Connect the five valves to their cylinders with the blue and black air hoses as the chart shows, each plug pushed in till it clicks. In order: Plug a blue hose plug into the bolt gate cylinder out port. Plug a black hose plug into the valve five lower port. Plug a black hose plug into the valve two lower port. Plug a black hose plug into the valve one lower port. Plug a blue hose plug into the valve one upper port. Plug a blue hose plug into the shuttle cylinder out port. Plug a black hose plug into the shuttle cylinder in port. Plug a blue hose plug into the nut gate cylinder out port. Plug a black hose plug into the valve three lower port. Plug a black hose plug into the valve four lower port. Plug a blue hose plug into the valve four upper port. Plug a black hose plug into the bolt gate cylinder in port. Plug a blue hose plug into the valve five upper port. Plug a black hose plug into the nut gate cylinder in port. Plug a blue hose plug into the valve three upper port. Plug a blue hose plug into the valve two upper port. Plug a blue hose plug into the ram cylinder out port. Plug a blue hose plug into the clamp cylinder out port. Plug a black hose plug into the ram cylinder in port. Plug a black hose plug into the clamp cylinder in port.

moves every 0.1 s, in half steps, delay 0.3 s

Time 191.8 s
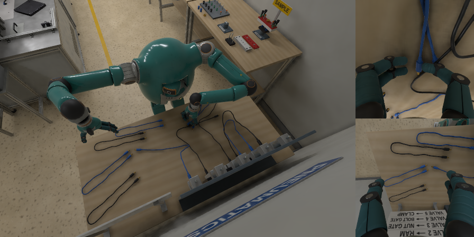C562 R419678319500600501592500540126t500425646i512574647m488574647e372650368 L530738369490599490570499429026t500522629i512479631m488479631e608673390

L493500508
L496502506
L498508502
L500512500t500499500
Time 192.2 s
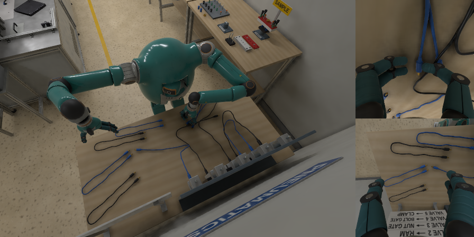C562 R419678319500600501592500540126t500425646i512574647m488574647e372650368 L528738370490599490570500429026t500522629i512479631m488479631e607674389

L500510498
L500510498
L500510500
L500498500
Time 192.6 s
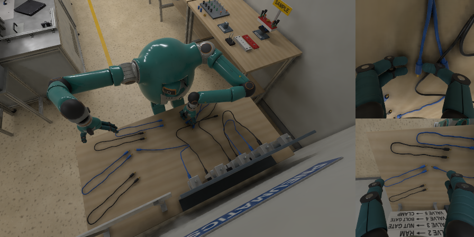C562 R419678319500600501592500540126t500425646i512574647m488574647e372650368 L528740371490599490570500429026t500522629i512479631m488479631e607675389

hold
hold
hold
hold
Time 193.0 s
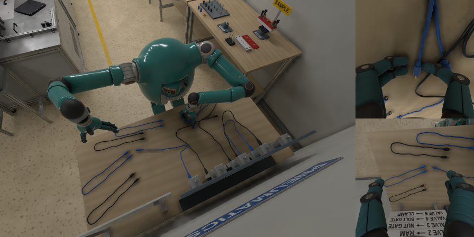C562 R419678319500600501592500540126t500425646i512574647m488574647e372650368 L528740371490599490570500429025t500522629i512479630m488479631e607675389

hold
hold
Lt500495500i500505500m500505500
hold
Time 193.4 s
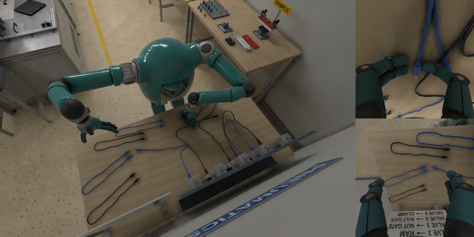C562 R419678319500600501592500540126t500425646i512574647m488574647e372650368 L528740371490599490570500429026t500522629i512479630m488479631e607675389

Li500505500m500505500
Lt500497500i500505500m500505500
Li500505500m500505500
Lt500497500i500505500m500505500
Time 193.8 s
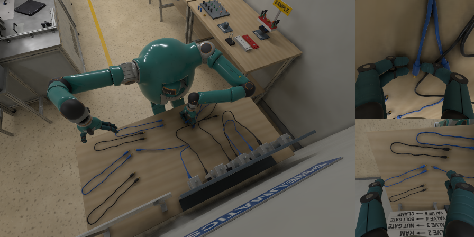C562 R419678319500600501592500540126t500425646i512574647m488574647e372650368 L528740371490599490570500429019t500519629i512482630m488482631e607675389

Lt500496500i500505500m500505500
Lt500501500i500505500m500500499
Li500505500m500499499
Li500505500
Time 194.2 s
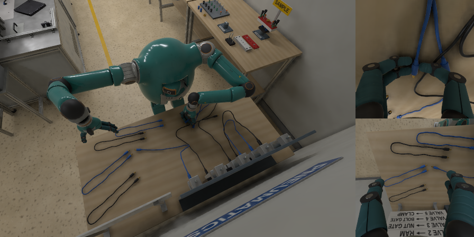C562 R419678319500600501592500540126t500425646i512574647m488574647e372650368 L528740371490599490570500429011t500516630i512488630m488488631e607675389

Lt500496498i500502499m500503499
Lt500490495i500505496m500508497
Lt500485492i500509494m500512495
Lt500485491i500511493m500512494
